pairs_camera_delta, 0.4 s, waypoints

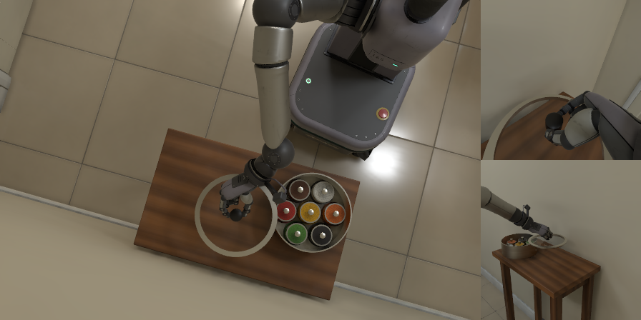R -11 125 1251, 3 73 68, -100 4 -1, 14, tips 12 20 104, 13 56 105, 6 38 52, -8 36 48. Base. Camera 1388, 0 -11 -99

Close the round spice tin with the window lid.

position x=+143 y=-8 z=-7 rotation rx=+0.4 ry=-0.9 rz=-8.0 grip=-14 thumb thumb_x=+2 thumb_y=+19 thumb_z=-5 index index_x=+3 index_y=-18 index_z=-6 middle middle_x=+0 middle_y=+0 middle_z=+1 ring ring_x=+0 ring_y=+0 ring_z=+0
